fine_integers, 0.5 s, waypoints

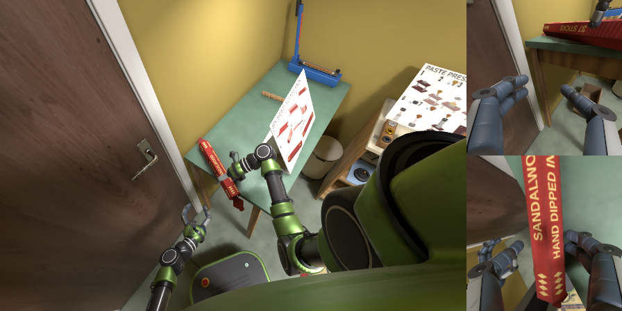R 470 -127 857, 20 40 -89, 15 -91 -38, 65, tips 0 -42 145, 12 41 147, -12 40 147. L 412 34 796, 93 -27 -24, -32 -93 -20, 50, tips 0 34 145, 12 -33 146, -12 -33 146. Base. Head -20 57. Camera 97 -24 1660, 51 -19 -84, -34 -94 0
47013,-12693,85660,-27147,-1555,-3129,6514,0,-4170,14523,1152,4073,14657,-1151,4035,14692,41206,3370,79620,23652,-5927,19041,5015,0,3442,14516,1152,-3282,14641,-1151,-3284,14647,0,0,0,-3506,9986

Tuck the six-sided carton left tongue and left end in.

47124,-12922,85599,-27147,-1555,-3130,4504,0,-2870,14437,1151,2923,14572,-1152,2878,14606,41157,3429,79590,23647,-5930,19039,5028,0,3435,14519,1151,-3336,14704,-1152,-3233,14686,-3,1,-5,-3524,9986
